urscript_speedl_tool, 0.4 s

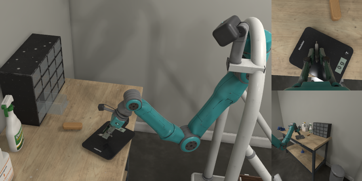R -92 1066 1166, -49 87 4, 6 -1 100, 17. Camera 1132, 2 58 82, 100 -4 0

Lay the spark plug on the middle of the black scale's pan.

speedl(in_tool([-0.018, -0.003, 0.017, 0.01, -0.01, 0.01]), a=5)
rq_move(255)
